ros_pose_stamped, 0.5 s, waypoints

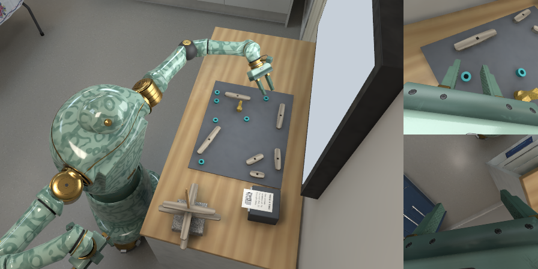R 338 -366 121, 0 0 -100, 9 100 0, 110. L 537 627 76, 68 -34 -65, -44 -90 0, 40. Base. Camera 770 -401 1239, -28 47 -84, 87 49 -1
right_pose: {position: {x: 0.3380, y: -0.3662, z: 0.1212}, orientation: {x: -0.045, y: -0.999, z: 0.000, w: 0.000}}
right_gripper: {position: 0.1100}
left_pose: {position: {x: 0.5373, y: 0.6273, z: 0.0759}, orientation: {x: 0.885, y: -0.206, z: 0.407, w: 0.095}}
left_gripper: {position: 0.0396}
base: {forward: 0.0000, left: 0.0000, turn_left: 0.000}

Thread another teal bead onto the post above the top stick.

right_pose: {position: {x: 0.3380, y: -0.3666, z: 0.1210}, orientation: {x: -0.045, y: -0.999, z: 0.000, w: 0.000}}
left_pose: {position: {x: 0.5362, y: 0.6278, z: 0.0229}, orientation: {x: 0.886, y: -0.209, z: 0.404, w: 0.094}}
